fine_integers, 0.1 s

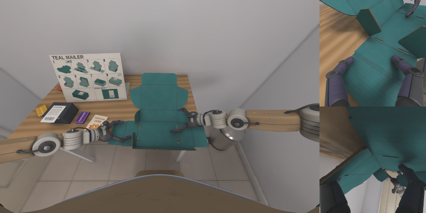R 422 -88 888, 33 76 -56, -94 28 -17, 118, tips 0 -64 144, 0 71 143. L 366 198 875, 47 -67 -57, -82 -57 0, 93, tips 0 55 146, 0 -55 147. Base. Head 0 52. Camera 90 0 1436, 62 0 -79, 0 -100 0
42180,-8826,88792,-14035,17233,5385,11849,0,-6441,14404,0,7068,14258,36562,19754,87517,21793,-11422,11409,9340,0,5526,14565,0,-5474,14654,0,0,0,5,9016

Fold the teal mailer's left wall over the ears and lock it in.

40596,-8681,88792,-13966,17258,5444,8308,0,-4365,14642,0,4734,14713,36261,19901,86508,21903,-11542,11169,9407,0,5543,14609,0,-5575,14660,4,-12,-1,4,9007
